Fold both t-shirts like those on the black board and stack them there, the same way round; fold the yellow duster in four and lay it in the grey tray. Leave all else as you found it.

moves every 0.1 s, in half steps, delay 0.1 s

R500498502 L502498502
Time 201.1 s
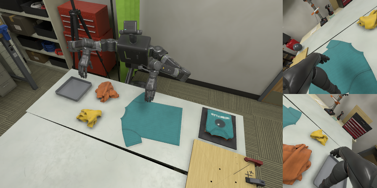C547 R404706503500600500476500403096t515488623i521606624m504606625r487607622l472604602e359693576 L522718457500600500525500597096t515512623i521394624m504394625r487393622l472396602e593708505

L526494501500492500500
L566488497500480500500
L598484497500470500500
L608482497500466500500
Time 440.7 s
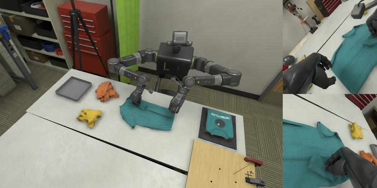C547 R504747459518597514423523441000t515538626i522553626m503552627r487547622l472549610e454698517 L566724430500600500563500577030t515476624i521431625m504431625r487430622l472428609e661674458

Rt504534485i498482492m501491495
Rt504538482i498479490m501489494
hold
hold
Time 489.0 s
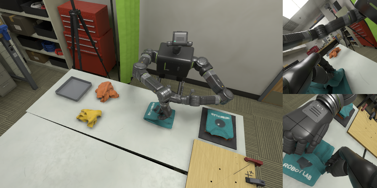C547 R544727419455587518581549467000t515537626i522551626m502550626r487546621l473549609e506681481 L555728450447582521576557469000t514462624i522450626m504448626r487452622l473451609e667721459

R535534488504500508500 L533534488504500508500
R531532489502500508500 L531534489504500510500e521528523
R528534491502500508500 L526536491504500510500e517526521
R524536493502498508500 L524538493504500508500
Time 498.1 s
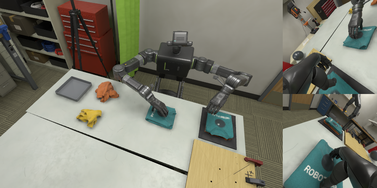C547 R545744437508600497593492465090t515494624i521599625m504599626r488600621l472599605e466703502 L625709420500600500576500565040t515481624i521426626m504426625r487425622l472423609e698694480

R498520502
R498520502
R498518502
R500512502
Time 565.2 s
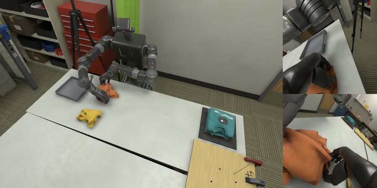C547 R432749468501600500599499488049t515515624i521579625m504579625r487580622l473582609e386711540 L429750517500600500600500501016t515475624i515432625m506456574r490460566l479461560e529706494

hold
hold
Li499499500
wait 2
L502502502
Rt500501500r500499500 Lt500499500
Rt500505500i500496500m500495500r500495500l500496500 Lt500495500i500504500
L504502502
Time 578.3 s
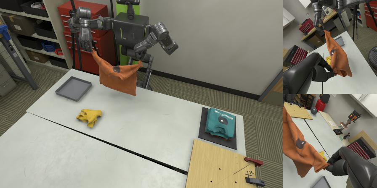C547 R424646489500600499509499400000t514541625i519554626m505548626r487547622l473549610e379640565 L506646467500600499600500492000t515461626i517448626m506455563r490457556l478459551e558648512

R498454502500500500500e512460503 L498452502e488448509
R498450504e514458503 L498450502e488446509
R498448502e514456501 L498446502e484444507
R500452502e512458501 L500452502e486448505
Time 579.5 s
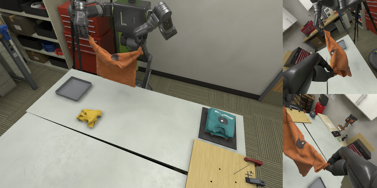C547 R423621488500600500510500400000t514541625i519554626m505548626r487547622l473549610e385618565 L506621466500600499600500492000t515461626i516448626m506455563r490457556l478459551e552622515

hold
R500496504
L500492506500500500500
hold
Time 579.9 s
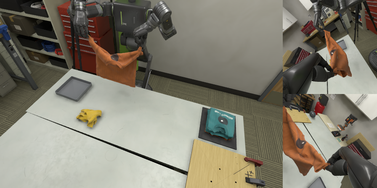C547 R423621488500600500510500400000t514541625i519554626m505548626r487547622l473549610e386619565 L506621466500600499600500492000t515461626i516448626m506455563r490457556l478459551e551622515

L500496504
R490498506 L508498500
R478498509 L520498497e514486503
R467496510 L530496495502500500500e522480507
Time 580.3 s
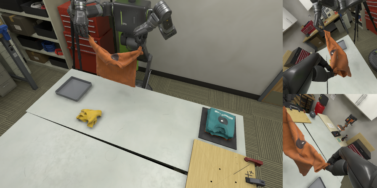C547 R423621488500600500510500400000t514541625i519554626m505548626r487547622l473549610e385619565 L506621466500600499600500492000t515461626i517448626m506455563r490457556l478459551e551622515

R463496512 L534496496e522480507
R465494512 L532494498e518480505
R465500512502500500500 L534498496e522480507
R465498510 L532496496e518480507
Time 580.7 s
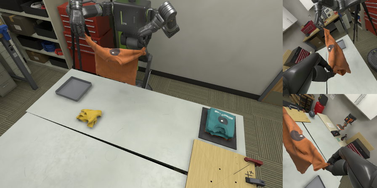C547 R417621490500600500510500400000t514541625i519554626m505548626r487547622l473549610e382620568 L513621465500600501600500492000t515461626i517448626m506455563r490457556l478459551e556619517

R465496510 L532498496
R474498509 L524498497
hold
R496498504 L502496502500500498500
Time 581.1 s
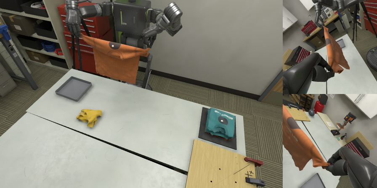C547 R411621491500600500510500400000t514541625i519554626m505548626r487547622l473549610e379620570 L519621463500600501600501492000t515461626i517448626m506455563r490457556l478459551e559616518

hold
hold
hold
hold
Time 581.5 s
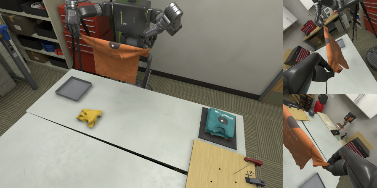C547 R410621491500600500510500400000t514541625i519554626m505548626r487547622l473549610e379620570 L519621463500600501600500492000t515461626i517448626m506455563r490457556l478459551e559616518

L498496506
L496496506
hold
hold
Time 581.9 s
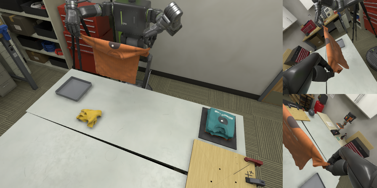C547 R410621491500600500510500400000t514541625i519554626m505548626r487547622l473549610e379620570 L519621463500600501600500492000t515461626i517448626m506455563r490457556l478459551e559616518

hold
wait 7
B500502500
B501507500
B503516499
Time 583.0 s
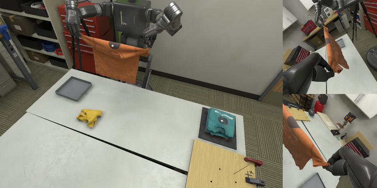C547 R410621491500600500510500400000t514541625i519554626m505548626r487547622l473549610e379620570 L519621463500600501600500492000t515461626i517448626m506455563r490457556l478459551e559616518

B504525498
R510496498500500500500 B506534497
R512496499 B507542497
B508550497
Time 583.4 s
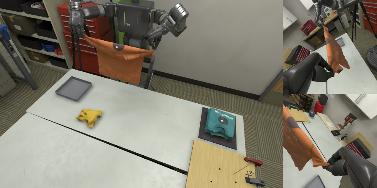C547 R419621487500600500509500400000t514541625i519554626m505548626r487547622l473549610e387620566 L527621458501600501600499492000t515461626i517448626m506455563r490457556l478459551e566616513

R504498500 B508555496
B510559496
B510563496
B511564496
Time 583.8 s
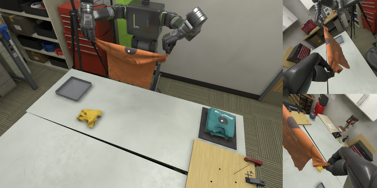C547 R439621477500600500508500400000t514541625i519554626m505548626r487547622l473549610e406620557 L547621447500600500600500491000t515461626i517448626m506455563r490457556l478459551e585616502

B510564495
B511564495
B510562496
B510558496
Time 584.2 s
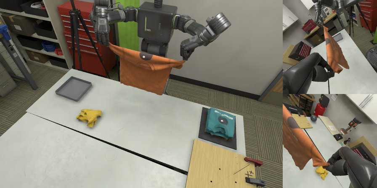C547 R461621465500600500507500400000t514541625i519554626m505548626r487547622l473549610e429620546 L568621433500600501599500489000t515461626i517448626m506455563r490457556l478459551e607616488

B508553497
B507546497
B506538498
B505531498
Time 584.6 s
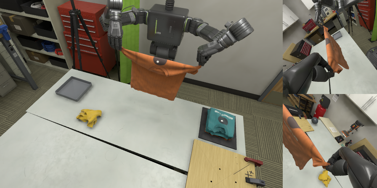C547 R479621455500600500506500400000t514541625i519554626m505548626r487547622l473549610e448620536 L586621422500600501599500488000t515461626i517448626m506455563r490457556l478459551e625616477

B504523498
B502513499
hold
hold
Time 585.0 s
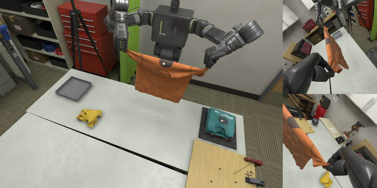C547 R485621451500600500506500400000t514541625i519554626m505548626r487547622l473549610e456620532 L592621418500600501599500488000t515461626i517448626m506455563r490457556l478459551e633616471

hold
hold
hold
R504498500 L504500500
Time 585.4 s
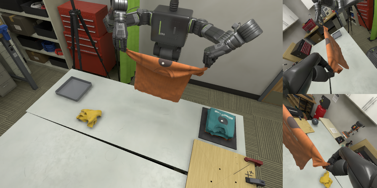C547 R484621452500600500505500400000t514541625i519554626m505548626r487547622l473549610e456620531 L591621419501600501599500488000t515461626i517449626m506455563r490457556l478459551e634616472

R500502502 L500502502
R498512504e504524492 L496512504e490520496
R496526504e507544486 L496524506e486538491
R498542502e509560482 L498542504e486554491
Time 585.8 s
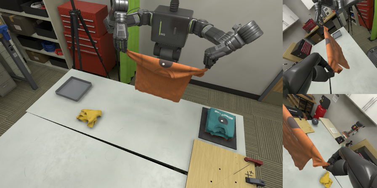C547 R484622451500600500505500400000t514541625i519554626m505548626r487547622l473549610e456622531 L592623418500600501599500488000t515461626i517449626m506455563r490457556l478459551e634617471

R498550500e505564484 L500550502e494558492
R500560502e503572484 L500560502e504564490
R500558502e501570488 L500556502500500500500e506562492
R500548504e501558488 L500546502e504550492
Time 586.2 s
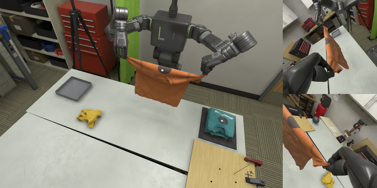C547 R484634451500600500506500400000t514541625i519554626m505548626r487547622l473549610e457635528 L591634418501600501599500488000t515461626i517449626m506455563r490457556l478459551e633629470

R498538504502500500500e501548488 L500538502e502542494
R498542504e501550486 L498540504e502546492
R498542502e501552486 L498542504e502548492
R500536502e499546488 L498536502e502542492
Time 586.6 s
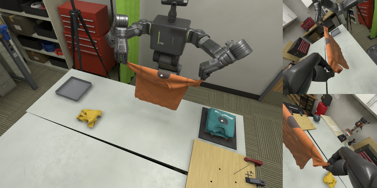C547 R484643451500600501506501400000t514541625i519554626m505548626r487547622l473549610e457646526 L591643418500600501599500488000t515461626i517449626m506455563r490457556l478459551e634639468

R500536502e497548488 L500536502e504542492
R500544502e497556486 L500544504e504550490
R498542502e497554486 L500542504e504550490
R500538502e497550486 L500538502502500500500e504546490
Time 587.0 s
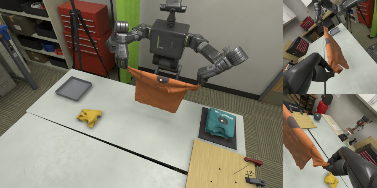C547 R484651451500600501506501400000t514541625i519554626m505548626r487547622l473549610e457656524 L591651418500600501599500488000t515461626i517449626m506455563r490457556l478459551e636649467

R500540504e497554484 L500540504e505548488
R500542504e497558482 L500542504e507552488
R498538504e497556480 L500538504498500500500e507552488
R500532506e499552478 L500532506e505548486
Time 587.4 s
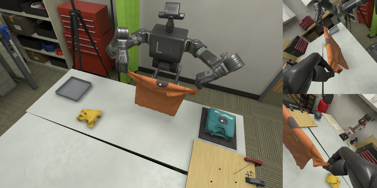C547 R484660451500600501505501400000t514541625i519554626m505548626r487547622l473549610e456667521 L591660418500600502599500488000t515461626i517449626m506455563r490457556l478459551e637659465

R500522506498500500500e501544478 L500522508e503540488
R500506506e503524486 L502504508
R500496506e504508494
L500494506
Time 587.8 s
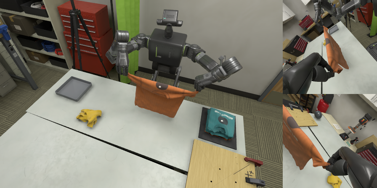C547 R484663451500600500505500400000t514541625i519554626m505548626r487547622l473549610e456675517 L591663418501600501599500488000t515461626i517449626m506455563r490457556l478459551e638667462

hold
R498502502 L498502500500500500500
hold
hold
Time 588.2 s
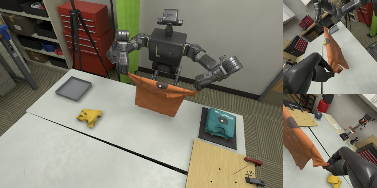C547 R484663452500600500506500400000t514541625i519554626m505548626r487547622l473549610e456675517 L592663419500600501599500488000t515461626i517449626m506455563r490457556l478459551e639666463

hold
hold
hold
hold
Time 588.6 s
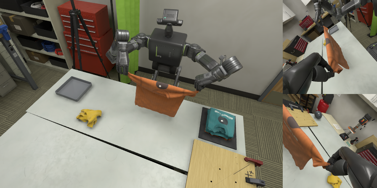C547 R484663452500600500506500400000t514541625i519554626m505548626r487547622l473549610e456675517 L592663419500600501599500488000t515461626i517449626m506455563r490457556l478459551e639666463

hold
hold
hold
hold
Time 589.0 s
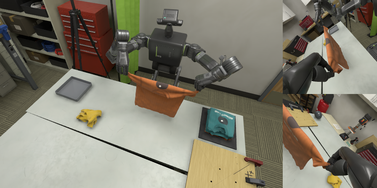C547 R484663451500600500506500400000t514541625i519554626m505548626r487547622l473549610e456675517 L592663419500600501599500488000t515461626i517449626m506455563r490457556l478459551e639666463

hold
hold
hold
hold
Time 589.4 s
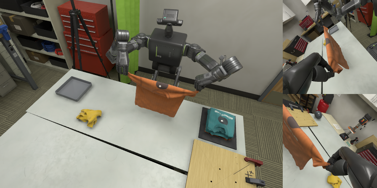C547 R484663451500600500506500400000t514541625i519554626m505548626r487547622l473549610e456675517 L592663419500600501599500488000t515461626i517449626m506455563r490457556l478459551e639666463

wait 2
L500496504
R500496504e500502496 Le498500498
Re500504492 L500494504e500500496
R500496504e501506488 Le500502496
Re503508484 L498494504e500502494
Re503510480 L498494504498500500500e498504494
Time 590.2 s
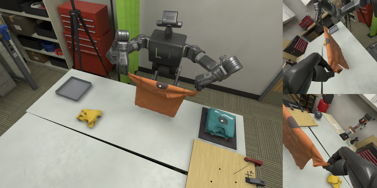C547 R484663452500600501505501400000t514541625i519554626m505548626r487547622l473549610e456676516 L592663419500600501599500488000t515461626i517449626m506455563r490457556l478459551e639666462

Re503512478 Le498504494
Re499506482 Le498502494
Re495502488 Le498502496
Re490500492 Le496504496
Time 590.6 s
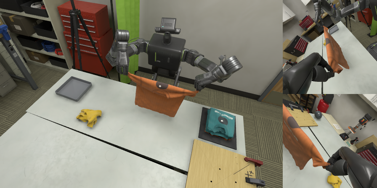C547 R484663452500600501506501400000t514541625i519554626m505548626r487547622l473549610e456677512 L591663419500600500599500488000t515461626i517449626m506455563r490457556l478459551e639667461

R498496504e490500496 L500496504e494502498
R498498502e492502496 L500500504e494502498
R498498502
Re498504498 L500500504e494502498
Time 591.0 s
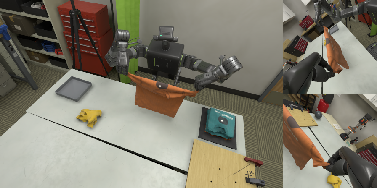C547 R484663451500600501505501400000t514541625i519554626m505548626r487547622l473549610e454677511 L591663419500600500599500488000t515461626i517449626m506455563r490457556l478459551e639668461

R500498504 Le494502498
hold
hold
hold
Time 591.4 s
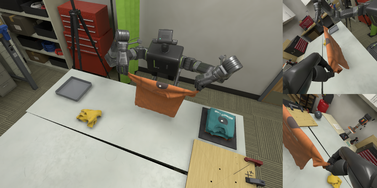C547 R484663452500600500505500400000t514541625i519554626m505548626r487547622l473549610e454678510 L592663419500600500599500488000t515461626i517449626m506455563r490457556l478459551e638669461

hold
hold
hold
hold
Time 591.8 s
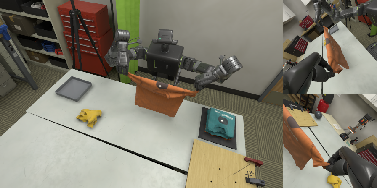C547 R484663452500600500506500400000t514541625i519554626m505548626r487547622l473549610e454678510 L592663419500600500599500488000t515461626i517449626m506455563r490457556l478459551e638668461

hold
hold
hold
hold
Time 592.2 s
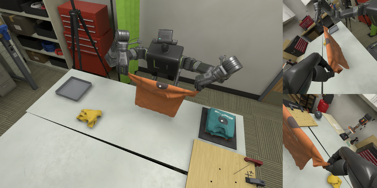C547 R484663451500600500506500400000t514541625i519554626m505548626r487547622l473549610e454678510 L592663419500600500599500488000t515461626i517449626m506455563r490457556l478459551e638669461

hold
hold
hold
hold
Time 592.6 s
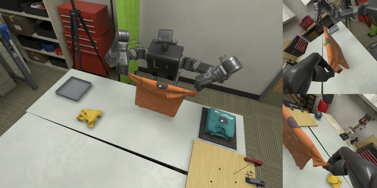C547 R484663451500600500506500400000t514541625i519554626m505548626r487547622l473549610e454678510 L592663419500600500599500488000t515461626i517449626m506455563r490457556l478459551e638669461

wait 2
R483500485496500502500e489496511 L483498483496494504500
R468500468490502504500e483492517 L468498462490488506500
R456500458488502503500e481490521 L456500450486482507500
R456502458488502503500e483492519 L456500450484482507500
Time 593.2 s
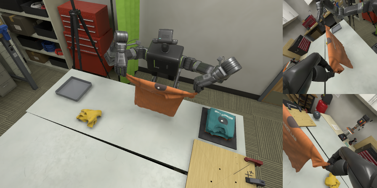C547 R481663447498600497505497400000t515541625i519554626m505548626r487547622l473549610e453677512 L588663414498600496600502493000t515461626i517449626m506455563r490457556l478459551e637668460

R458502458488502503500 L458498452484482509500
R460502458486502503500 L458498452484484509500
R460502456488502503500 L458498450484482509500
R460502456488502503500 L458498450484482509500
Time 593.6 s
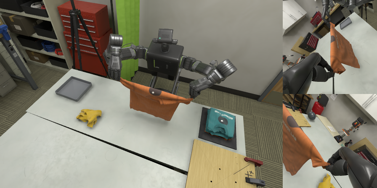C547 R472664438496599489504489401000t515541625i519554626m505548626r487547622l473549610e450676515 L579664403493599486600508504000t515461626i517449626m506455563r490457556l478459551e633668459

R460502458488502505500 L458498450484482509500
R460500460488502505500 L458498452484484509500
R460500460488502503500 L458498452484484509500
R460500458486502503500 L458498452484482509500
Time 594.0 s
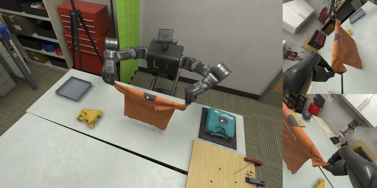C547 R464665429493598482503482402000t515541625i519554626m505547626r487547622l473549610e451677514 L570664392489596475598515515000t514461626i517449626m506455563r490457556l478459551e629669458

R462502460486502503500 L464500454486482509500e484504497
R466502464488502503500 L466500458485484511500
R470502466488502503500 L472498463485486513500
R472502469488502503500 L470498464485486513500i505527484
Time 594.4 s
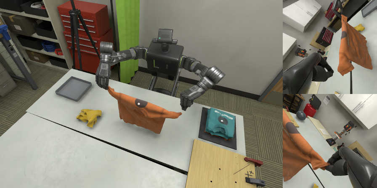C547 R457665421491596474503474403000t515541625i519554626m505547626r487547622l473549610e452678513 L563664383486592465594523524000t508455623i518455623m506455563r490457556l478459551e625669457

R470502466488502503500 L470498462485486513500t510478488i504516490
R470502466488502503500 L470500462487486513500i503515491
R472502467488502503500 L470500462485486513500t509480490
R472502467488502503500 L470498462485484513500t507510505i498487505m500502504r500501503l501501502
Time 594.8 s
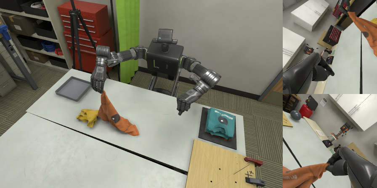C547 R451666413488594467502467406000t515541625i519554626m505547626r487547622l473549610e453679511 L557664375482588455589534530000t509447620i519462621m506454562r490457556l478459551e623672455

R470500468488502503500 L470498462485484513500m500502507r500502506l501502505
R472500469488502503500 L472498465487486513500t507508503i498489504m500502508r500502507l501502506
R477502475492502504500 L479502471490490509500t508489496i501506496
R485502479494502504500 L485502477494494508500t507495499i501501500m500500497r500499497l500499498
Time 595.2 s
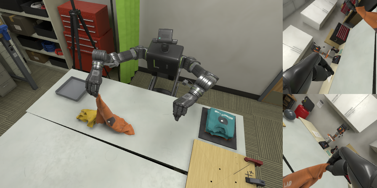C547 R445667406486591461502461408000t515541625i519554626m505547626r487547622l473549610e455679509 L551664366479582446583544535000t508452622i518458622m506456569r490460562l479461556e620674454

R489502483 L491500482496496506500t506502501i500494502m500500497r500500497l501500498
R493502486496500502500 L491500486496496504500m500500497r500500497l500500498
R491502486496500502500 L491502486496496504500t505506503i499491503m500500501r500500501
R489504485494500502500 L491502486496496504500i500491503m500500504r500500503l500500502
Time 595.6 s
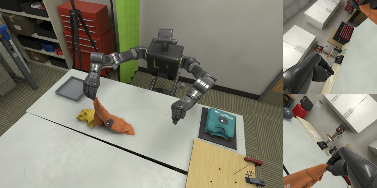C547 R442668402484590459502458409000t515541625i519554626m505547626r487547622l473549610e457678508 L549664362478579443580548536000t508452622i519458622m506456567r490459560l479461554e617675453

R489504483 L491502484496496506500t505505502m500500505r500500504l500500503
R493504486496500500500 L491502486496496506500m500501505r500500504l500500504
R496498492 L494500492496496504500t504504501
L500498498m500500502r500500502
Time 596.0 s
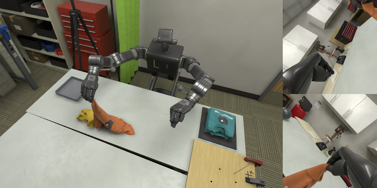C547 R440669398484589456502456410000t515541625i519554626m505547626r487547622l473549610e460677506 L547665358477577441577552537000t508453622i519457623m506457573r490459564l478461558e614676453

R502496504498500502500 Li501492503l501500501
R502498504
hold
hold
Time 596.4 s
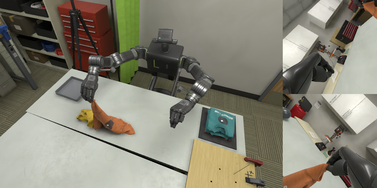C547 R440669398483588456503455411000t515541625i519554626m505547626r487547622l473549610e460677506 L547665358477577440577552537000t509454622i520454624m506456574r490459566l479461559e614676452

hold
Li501496501
Li501497501
Lt502499500i501500500m500500499r500500499l500500499
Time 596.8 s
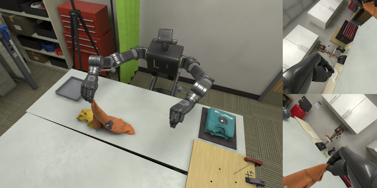C547 R440669398483588456503455410000t515541625i519554626m505547626r487547622l473549610e460677506 L547665358477577440577552537000t509454623i520453624m506456574r490459566l479461559e614676452

Lt502499500m500500497r500500497l500500498
R502500506 Ll500500497
Lm500500497r500500497
Lm500500497r500499498l500499498
R500498504 Lr500499498
